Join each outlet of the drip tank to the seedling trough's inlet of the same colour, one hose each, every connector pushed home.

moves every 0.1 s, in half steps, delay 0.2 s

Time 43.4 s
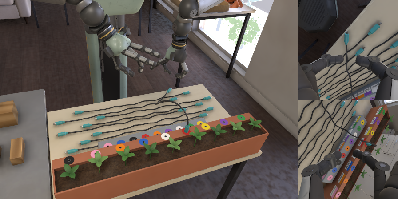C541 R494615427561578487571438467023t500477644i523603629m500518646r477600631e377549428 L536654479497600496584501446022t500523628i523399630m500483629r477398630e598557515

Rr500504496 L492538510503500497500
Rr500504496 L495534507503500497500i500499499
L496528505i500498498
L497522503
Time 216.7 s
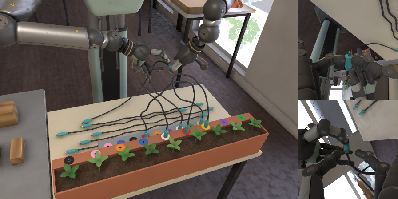C541 R523631463590544508456586524027t500477645i523601631m500521647r477602630e388585429 L532636463456587524452500412006t500514628i523411640m500490630r477417643e595547510

R516506503r500502498
hold
R499500502r500502497
hold
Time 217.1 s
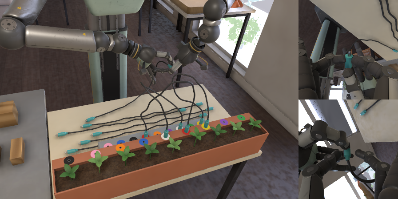C541 R528633464590544508456586524027t500477645i523601631m500521647r477602630e394588429 L533636463456587524452500412006t500514628i523411640m500490630r477417643e595547510

Rr500503496
Rr500503496
Rr500503495
Rt500504500i500502498m500497500r500502498
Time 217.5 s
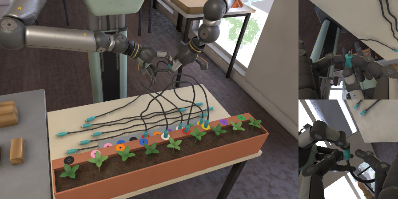C541 R528633464590544508456586524027t500477645i523601631m500521647r477601631e394588429 L533636463456587524452500412006t500514628i523411640m500490630r477417643e595547510

Rt500506500m500495500
Rm500495500
Rt500506500m500495500r500502498
Rt500506500m500495500
Rt500501500m500495500
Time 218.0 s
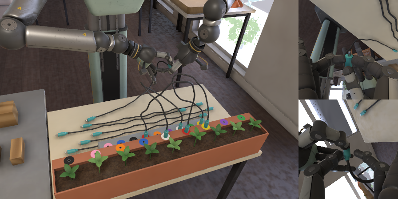C541 R528633464590544508456586524019t500481645i523600632m500518647r477601631e394588429 L533636463456587524452500412006t500514628i523411640m500490630r477417643e595547510

Rm500495500 Lt500483490m500526480
Rm500495500
Rt500502499m500499499
Rt500508497i500502498m500491496r500501499
